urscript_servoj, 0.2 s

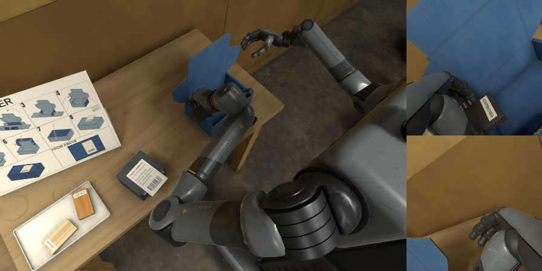R joints 10 29 7 85 88 -57 10, 620 -276 941, 10 91 -41, 99 -11 -1, 52, tips 17 12 124, 27 81 125, 6 81 125, -16 82 121. L joints 30 38 -61 119 9 -85 74, 500 46 929, 0 0 -100, -100 0 0, 45, tips 17 -18 124, 26 -79 124, 6 -79 124, -15 -79 121. Torso joints 731. Base. Camera 130 406 1694, 34 -33 -88, -62 -78 5
servoj([0.1817, 0.5126, 0.1291, 1.4760, 1.5337, -0.9926, 0.1769]) # right
rq_move(117) # right
set_thumb([0.017, 0.012, 0.124]) # right
set_index([0.027, 0.081, 0.125]) # right
set_middle([0.006, 0.081, 0.125]) # right
set_ring([-0.016, 0.082, 0.121]) # right
servoj([0.5265, 0.6694, -1.0608, 2.0843, 0.1554, -1.4796, 1.2849]) # left
rq_move(136) # left
set_thumb([0.017, -0.018, 0.124]) # left
set_index([0.026, -0.079, 0.124]) # left
set_middle([0.006, -0.079, 0.124]) # left
set_ring([-0.015, -0.079, 0.121]) # left
set_torso([0.731])
set_base([0.000, 0.000, 0.0000])

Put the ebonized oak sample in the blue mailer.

servoj([0.1815, 0.5124, 0.1299, 1.4753, 1.5351, -0.9934, 0.1750]) # right
set_thumb([0.017, 0.013, 0.124]) # right
set_middle([0.006, 0.080, 0.124]) # right
set_ring([-0.016, 0.081, 0.121]) # right
servoj([0.6112, 0.4818, -1.1187, 1.9208, 0.1150, -1.5462, 1.3587]) # left
rq_move(177) # left
set_thumb([0.019, -0.039, 0.119]) # left
set_index([0.025, -0.067, 0.123]) # left
set_middle([0.006, -0.075, 0.123]) # left
set_ring([-0.015, -0.076, 0.121]) # left
set_base([0.000, 0.000, -0.0001])
